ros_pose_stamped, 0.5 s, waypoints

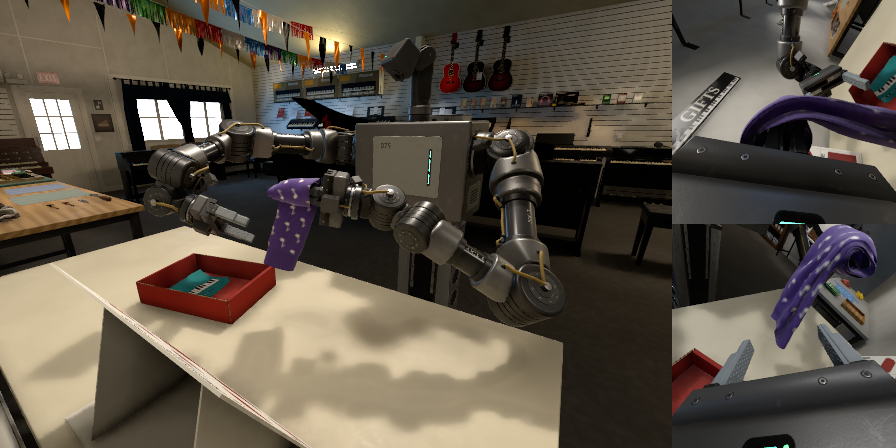R 561 -193 1017, -47 81 -34, 50 57 66, 90. L 525 -69 1118, 49 -86 15, 0 -18 -98, 4. Base. Camera 980 424 1254, -74 -60 -30, -62 78 -2
right_pose: {position: {x: 0.5607, y: -0.1931, z: 1.0168}, orientation: {x: -0.111, y: -0.812, z: -0.452, w: 0.352}}
right_gripper: {position: 0.0900}
left_pose: {position: {x: 0.5252, y: -0.0689, z: 1.1183}, orientation: {x: -0.196, y: 0.621, z: -0.741, w: 0.163}}
left_gripper: {position: 0.0040}
base: {forward: 0.0000, left: 0.0000, turn_left: 0.000}

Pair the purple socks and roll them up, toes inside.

right_pose: {position: {x: 0.5355, y: -0.1457, z: 0.9993}, orientation: {x: -0.195, y: -0.775, z: -0.434, w: 0.416}}
left_pose: {position: {x: 0.5250, y: -0.0690, z: 1.1186}, orientation: {x: -0.196, y: 0.620, z: -0.742, w: 0.163}}
left_gripper: {position: 0.0000}
